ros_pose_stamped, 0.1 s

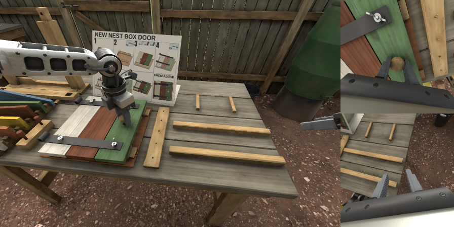R 460 -295 161, 53 31 -79, 50 -86 -1, 44. L 458 259 66, 1 0 -100, -49 -87 0, 32. Base. Head 12 42. Camera 122 18 435, 73 16 -67, 21 -98 0
right_pose: {position: {x: 0.4595, y: -0.2947, z: 0.1605}, orientation: {x: -0.913, y: -0.245, z: -0.315, w: 0.088}}
right_gripper: {position: 0.0444}
left_pose: {position: {x: 0.4581, y: 0.2587, z: 0.0663}, orientation: {x: 0.968, y: -0.252, z: 0.004, w: 0.001}}
left_gripper: {position: 0.0319}
base: {forward: 0.0000, left: 0.0000, turn_left: 0.000}
head: {pan: 0.211, tilt: 0.734}

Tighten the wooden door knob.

right_pose: {position: {x: 0.4595, y: -0.2949, z: 0.1606}, orientation: {x: -0.913, y: -0.245, z: -0.315, w: 0.088}}
left_pose: {position: {x: 0.4582, y: 0.2589, z: 0.0665}, orientation: {x: 0.883, y: -0.469, z: 0.002, w: -0.006}}
left_gripper: {position: 0.0000}
base: {forward: 0.0001, left: 0.0000, turn_left: 0.000}
